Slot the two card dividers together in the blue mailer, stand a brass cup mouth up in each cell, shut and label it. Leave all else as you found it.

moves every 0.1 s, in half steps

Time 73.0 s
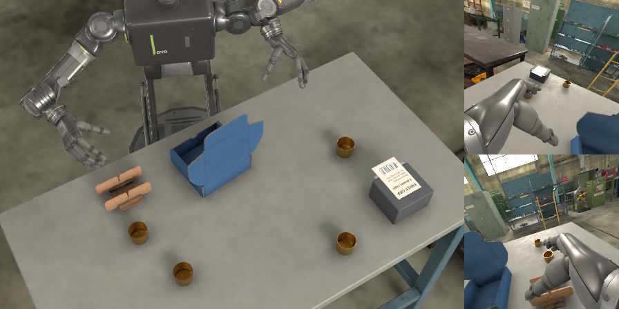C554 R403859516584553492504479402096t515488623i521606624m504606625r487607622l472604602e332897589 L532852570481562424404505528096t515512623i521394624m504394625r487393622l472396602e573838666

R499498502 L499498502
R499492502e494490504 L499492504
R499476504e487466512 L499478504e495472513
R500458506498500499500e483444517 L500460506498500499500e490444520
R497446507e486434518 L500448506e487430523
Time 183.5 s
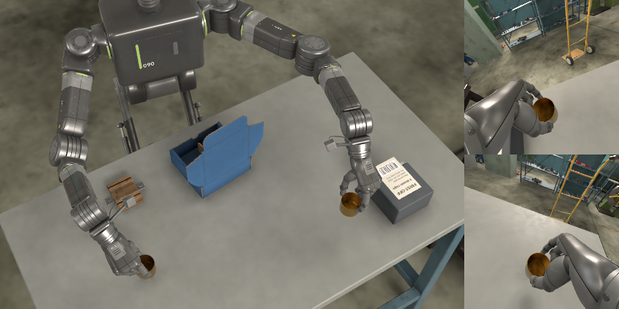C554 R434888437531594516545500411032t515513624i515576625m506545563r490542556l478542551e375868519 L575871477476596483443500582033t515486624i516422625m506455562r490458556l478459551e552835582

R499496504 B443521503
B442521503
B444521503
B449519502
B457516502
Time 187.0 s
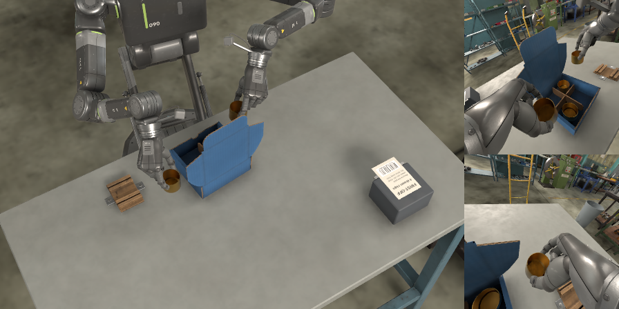C554 R449872497534594492477500403032t515513624i515576625m506545563r490542556l478542551e385873563 L496865555463592488486507599033t515486624i516422625m506455562r490458556l478459551e563837645

L390516479497516497500e463500419
L399526461500516496500e452502413
L407532447502516494500
L416536435505516493500
L422540431507518492500
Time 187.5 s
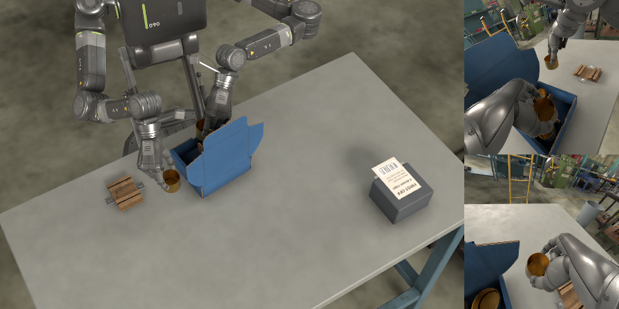C554 R449872497534594492477500403032t515513624i515576625m506545563r490542556l478542551e385873563 L473873544466594495500506600033t515486624i516422625m506455562r490458556l478459551e550838622

L434532438507516492500
L450520453507512492500
L471508476504508495500
L491500495
hold
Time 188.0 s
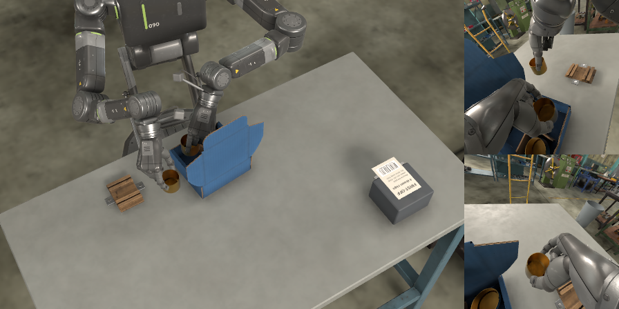C554 R449872497534594492477500403032t515513624i515576625m506545563r490542556l478542551e385873563 L462878534471596503510500599033t515486624i516422625m506455562r490458556l478459551e538839610

hold
hold
hold
L502498501
L504500501
hold
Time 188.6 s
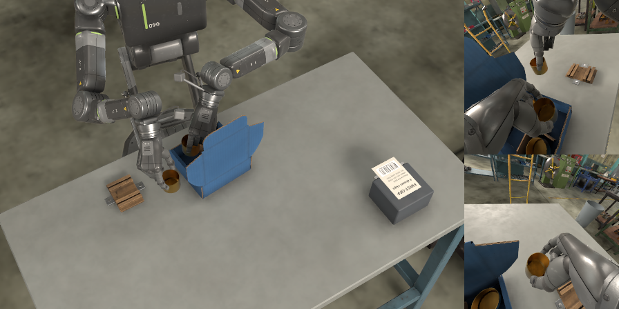C554 R449872497534594492477500403032t515513624i515576625m506545563r490542556l478542551e385873563 L462878534471596503510500600033t515486624i516422625m506455562r490458556l478459551e538840610

hold
hold
L495514502501498503500
L493530502501496503500
L495542502e498518499
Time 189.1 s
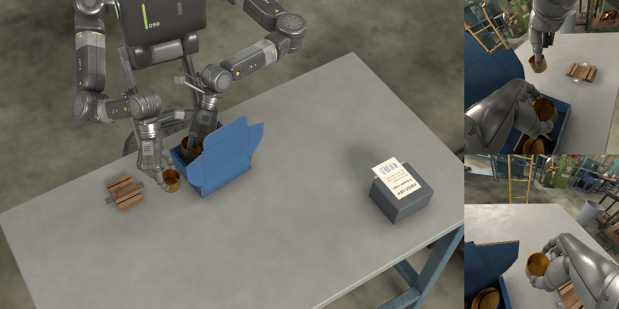C554 R449872497534594492477500403032t515513624i515576625m506545563r490542556l478542551e385873563 L462882534469595503508499600033t515486624i516422625m506455562r490458556l478459551e538842610

L499540502e500516500
L501542503e501522503
L501538503e499522502
L499534502
L499532502
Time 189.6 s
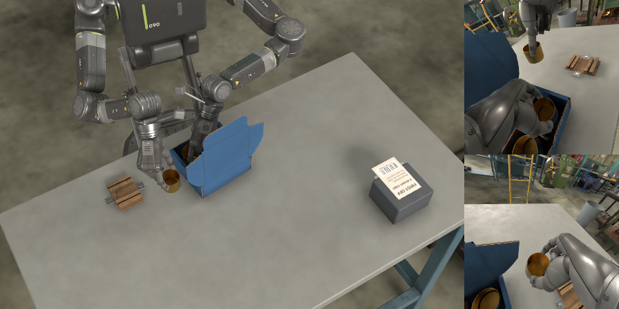C554 R449872497534594492477500403032t515513624i515576625m506545563r490542556l478542551e385873563 L462893534469595503508500600033t515486624i516422625m506455562r490458556l478459551e538847610

L499524502
L501516503
L499508504
Lt501488499i501511499r500499500
Lt500496500i500504500
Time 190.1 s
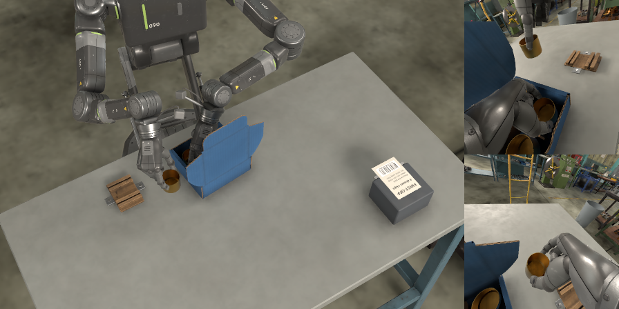C554 R449872497534594492477500403032t515513624i515576625m506545563r490542556l478542551e385873563 L462897534469595503508500600033t515486624i516422625m506455562r490458556l478459551e537849611

Lt500501500i500499500r500501500
Lt500501500i500499500r500501500
Lt500502500i500499500
Lt500502500i500498500
Lt500503500i500497500
Lt500502500m500500501
Lt500501500m500501505r500502503l501502502
Lm500501506r500501506l500502505
Lt500499500m500500506l500501504
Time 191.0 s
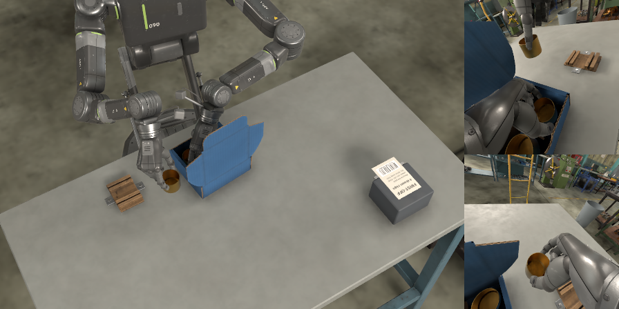C554 R449872497534594492477500403032t515513624i515576625m506545563r490542556l478542551e385873563 L462897534469595503508500600040t515491624i515417626m506456566r490460558l479460552e537849611

Lm500500506r500500503l500500502
Lm500501505r500500502l501500502
L501496503r500500502
L501488503m500500502r500500502l500500502
L499478502r500500502l500500502
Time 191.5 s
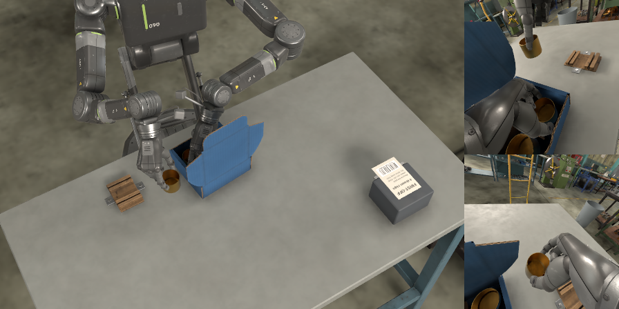C554 R449872497534594492477500403032t515513624i515576625m506545563r490542556l478542551e385873563 L462897534469595503508500600038t515490624i515417626m506457574r490460564l479461557e538849611

L499466502r500500502
L499460502l500500502
L501452503
R502496505 L507446505t500503500i500497500e507468503
R512496524503502499500 L536454524497498501500t500507500i500492500
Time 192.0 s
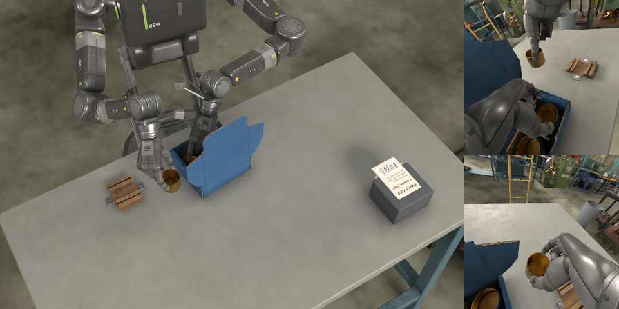C554 R449872497534594492477500403032t515513624i515576625m506545563r490542556l478542551e385873563 L462886534469595503508500600039t515490625i515416626m506456574r490460566l478461560e538843611

R527496547 L566466545496494500500
R548496566503500497500 L583476558494492500500
R563494576503498497500e534508507 L588478560493492502500t500502500
R573494573501496498500e527490497 L587482557493490502500
R578496569499494497500e520472488 L586482555492490499500
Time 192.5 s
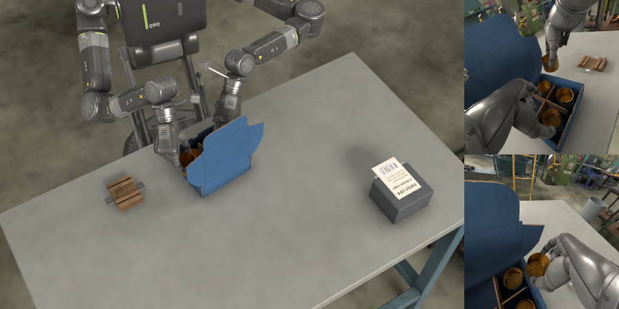C554 R462872513536593494477503403032t515513624i515576625m506545563r490542556l478542551e391874564 L483879547469595495501506600050t515497625i515409626m506456574r490460566l478461560e555842629

R579500561498494499500e521460485 L582482553492490499500
R584506554e529452486 L584484554491488501500
R590514545497498501500e541446488 L585486557491488501500
R590518539497502501500e552448492 L583488556492488499500
R576520531499504502500e559466503 L570488546494490500500
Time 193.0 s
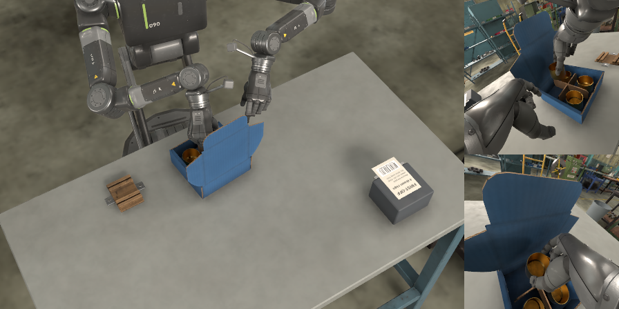C554 R485875526535593493479500402032t515513624i515576625m506545563r490542556l478542551e401862561 L505876561470594483490514598050t515497625i515409626m506456574r490460566l478461560e567841655

R557516524501506503500e553486512 L553488535496494499500
R529508513 L527490519498496499500
hold
hold
L496498500
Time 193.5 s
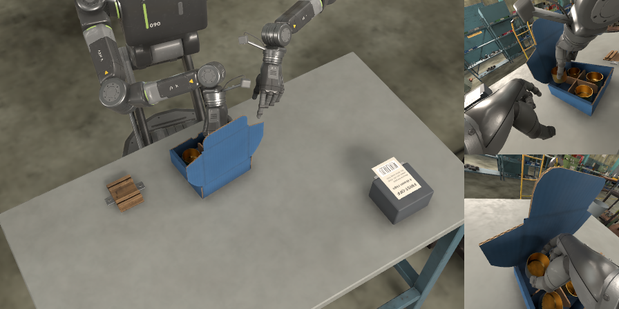C554 R493878529534594492476500403032t515513624i515576625m506545563r490542556l478542551e408860563 L513874565471594480487516598050t515497625i515409626m506456574r490460566l478461560e568840664

hold
hold
hold
R497496501 L497496503
hold
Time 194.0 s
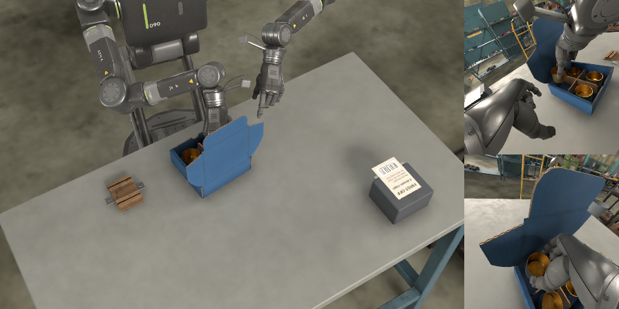C554 R493878530534594492477500403032t515513624i515576625m506545563r490542556l478542551e408860563 L513874566471594481487516598050t515497625i515409626m506456574r490460566l478461560e568840664

hold
L497498501
hold
R496506500499498497500
R491522501497496497500
R487538499497496497500
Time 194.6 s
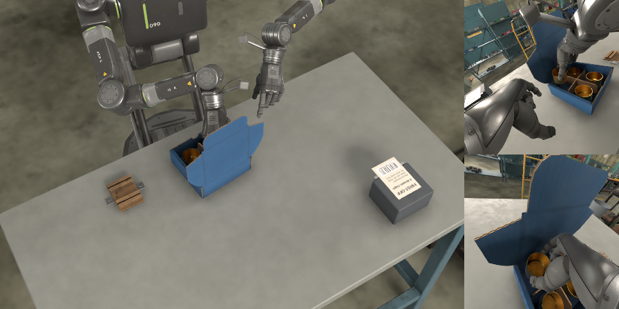C554 R492881529536593492478500402032t515513624i515576625m506545563r490542556l478542551e406862563 L513874566471594481487516598050t515497625i515409626m506456574r490460566l478461560e568840664

R492542499 L496498500
R496542500
R499540502
R499538502
R497534501
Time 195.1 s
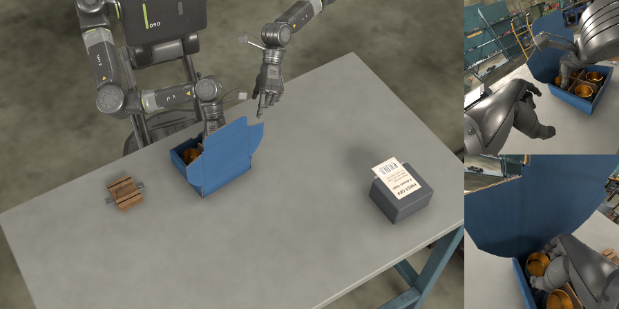C554 R492892529536593492479499402032t515513624i515576625m506545563r490542556l478542551e404869565 L513874566471594481487516598050t515497625i515409626m506456574r490460566l478461560e568840664

R497528501
R497522501e495506502
R497512501
hold
Rt500508499i500492499
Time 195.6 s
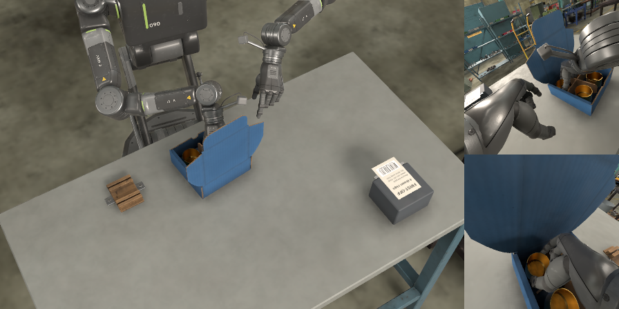C554 R492897529536593492479499402032t515513624i515576625m506545563r490542556l478542551e403871565 L513874566471594481487516598050t515497625i515409626m506456574r490460566l478461560e568840664

Rt500499500i500499500
Ri500501500
R497498501t500499500i500502500
Rt500499500i500502500
Rt500498500i500503500
Rt500498500
Rt501500500i500503500m500499504r500500503l500498502
Rt500501500m500499506r500499504l501497503
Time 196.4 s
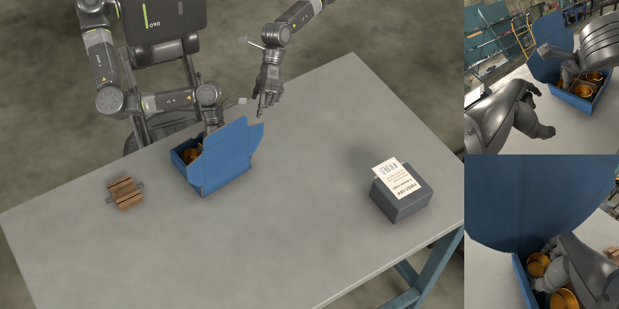C554 R492897529536593492479499402038t515509624i515581625m506545564r490542557l478541552e403871565 L513874566471594481487516598050t515497625i515409626m506456574r490460566l478461560e568840664

Rm500500506r500497504l501498505
Rt500501500i500501500m500500506r500499505
Rm500500505r500500504l500500503
Rm500499504r500501503
Rr500500502l500500502
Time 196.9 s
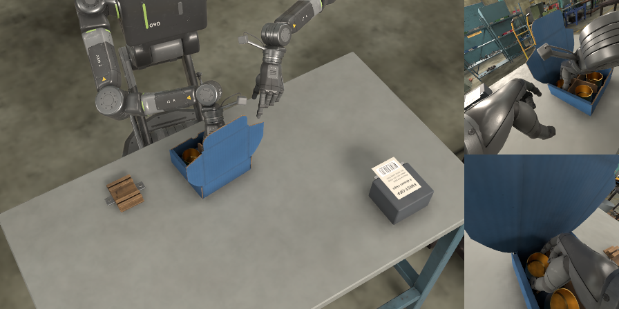C554 R492897529536593492479499402037t515510624i515583625m506543574r490541564l478539557e403871565 L513874566471594481487516598050t515497625i515409626m506456574r490460566l478461560e568840664

Rm500500501r500500502
R496498500l500500502
hold
hold
hold
R497488501 L511494498502504507500t500495500i500505500
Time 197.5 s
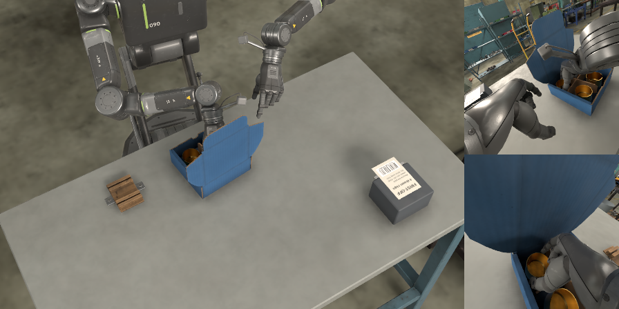C554 R492897529536593492479499402038t515510624i515583625m506544574r490540566l478539560e403871565 L513874566470594481487516598050t515497625i515409626m506456574r490460566l478461560e568840664

R497476501 L526488493502506516500t500490500i500510500
R499464502 L537482487503504527500t500489500i500511500
R499460502 L541480484505504532500t500490500i500511500
R497452501 L538478480508502535500t500490500i500512500
R493442502498496499500t500503500i500497500 L532476478508498535500t500491500i500512500
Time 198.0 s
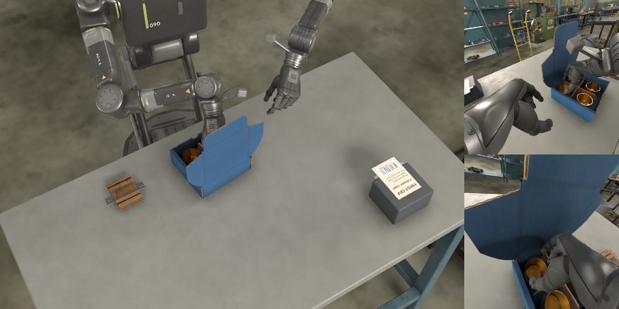C554 R492887529536593492479499402037t515511624i515583625m506544574r490540566l478539560e404867564 L522870562446583486487508599025t515481625i515428626m506456574r490460566l478461560e569841667

R476426508496484499500t500508500i500491500e473468481 L526474478510496536500t500491500i500506500
R456412515494472498500t500512500i500488500e445466475 L519474479510494534500t500500499i500503499
R445400515494464500500t500511500i500488500e437464476 L511476476511490532500t500495499i500508498m500500499r500500499l501500499
R449398510494462500500t500510500i500495500e443462480 L506476474513486528500t500496500i500502500m499500500r499500500l501500500
R454396502496462499500t500502500i500496500e449454482 L504476474513484528500t500496500i500502500m500500499l500500499
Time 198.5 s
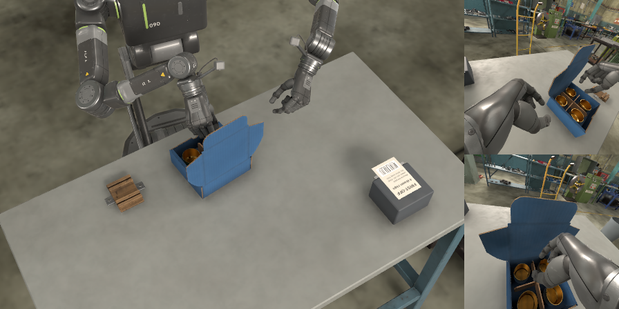C554 R481863532539592497506494400016t515525624i515569625m506544574r490540566l478539560e392859559 L526863555425565488478493597013t515473624i516435625m506456574r490460566l479461560e568842662

R459396495498464499500t500503500 L500478472513480527500t500500501i500498501m500500501r500500501l500501500
R463392484499464497500t500502499i501495499 L494480470512476524500t500498500i500502500l500501500
R469396475499464497500t500501500i500499500 L490480470512474520500t500499500i500499500l501500500
R475400460497464497500t500503499i500496499 L485482473509470514500e498480484
R483406449494464498500t501508498i501492498m500500497r500500498l501501498 L482482474507468509500i499498500e498474489
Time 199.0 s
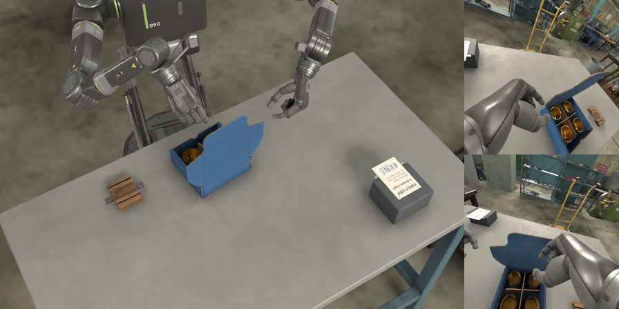C554 R474839526539592507536492407012t515527624i515565625m506544574r490540566l478539560e384845556 L524859547418553477461478590012t515472624i516435625m506456575r490460566l479461559e567840658

R498430433491466496500t500501500i500499500m499500500r500500501l501500500 L483484478503466503500
R513454421484468496500t500503500i500498500m500500499r500500499l500500499 L482488480498464499500
R521482424482474497500t499496501i499505501m500500502r500500501l500500501 L482492485494466493500
R520498437484482498500i499504501 L485494490490468487500
R509506465490492498500 L490498494486472482500
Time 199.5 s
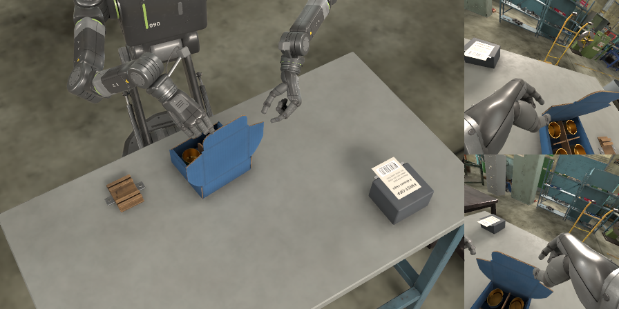C554 R478829507539592507559481421011t515528624i515565625m506543574r490540566l479539559e390837556 L521857541432554451434484573012t515472624i515434625m506456575r490460566l479461559e567835656

R502504490 L491500495484476481500
L495502496486482482500
L499500497487486484500
L500500500491492490500
hold
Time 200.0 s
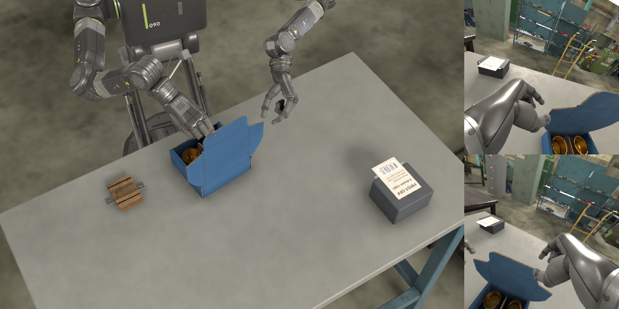C554 R478829507539592506559480421012t515528624i515566626m506543574r490540566l479539560e391837556 L521857540446556437424500565012t515472624i515434625m506456575r490460566l479461559e566837655

R497498501
L497498501
hold
hold
L496498500
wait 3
R502518505499500502500t500504500i500495500
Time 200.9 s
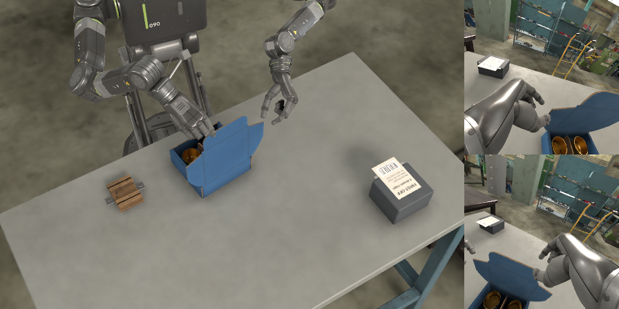C554 R478829506539592506558480421012t515528624i515566626m506543574r490540566l479539560e391837556 L521858539446556437424501565012t515472624i515434625m506456575r490460566l479461559e566837654

R509538510
R509544510t500502500i500498499
R504532506t500506499i501493498m500500499r500500499l500500499
R500516504t500500501i500497500m499500500r500499500l500499500 L496496500
Rt500503501i500498501m499500500
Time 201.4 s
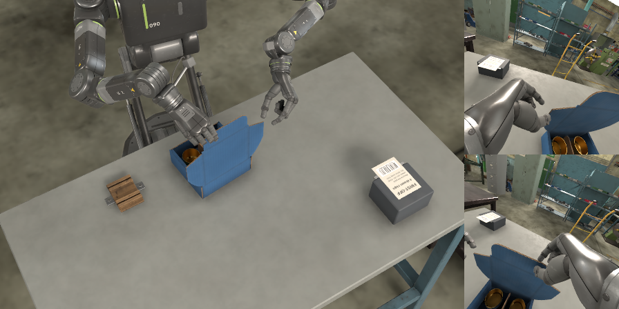C554 R480838508538592506559480421002t515533624i516558625m506543574r490540565l479539559e390843556 L521858539446556437424501565012t515472624i515434625m506456575r490460566l479461559e566837654

Rt500503501i500498501m500500501r500500501l500500501
R497498501t500506500i501496500m501500500
Rt500506500i501494500
Rt500506500i501495500
Rt500505499i500495499
